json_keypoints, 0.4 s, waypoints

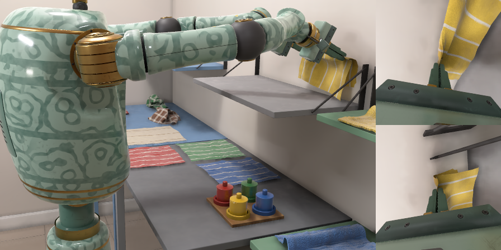R 772 -140 1278, 90 -4 -43, -43 5 -90, 2. L 779 27 1281, 90 -6 -43, -43 1 -90, 2. Base. Camera -151 -1146 1408, 38 89 -26, 92 -39 1
{"right": {"points": [663.8, -135.5, 1330.1, 776.5, -140.3, 1287.7, 767.1, -139.2, 1268.1]}, "left": {"points": [670.7, 35.0, 1331.6, 774.3, 27.5, 1270.5, 783.8, 27.3, 1290.6]}, "base": [0.0, 0.0, 0.000]}

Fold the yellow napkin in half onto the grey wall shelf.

{"right": {"points": [651.2, -135.5, 1317.6, 763.0, -140.7, 1273.3, 754.2, -139.8, 1255.3]}, "left": {"points": [661.7, 35.3, 1319.1, 765.2, 28.1, 1258.0, 773.9, 27.8, 1276.0]}, "base": [0.3, -0.4, 0.000]}
